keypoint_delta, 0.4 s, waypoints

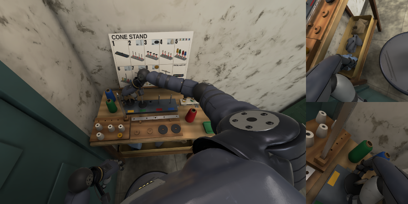R -151 593 467, 0 100 0, -100 0 -7, 49, tips 15 14 124, 24 78 125, 6 77 125, -10 42 56, -22 42 51. L -199 683 56, -14 96 -24, -58 -28 -77, 96, tips 15 12 123, 21 -106 124, 4 -106 125, -13 -107 122, -28 -104 102. Base. Head -33 52. Camera 662, 0 79 61, 100 0 0

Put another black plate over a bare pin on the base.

R500531499484501500514501502t501514498i499493499m500492498r500499501l500500500 L499500500503500500501499502 B500500500 E501500
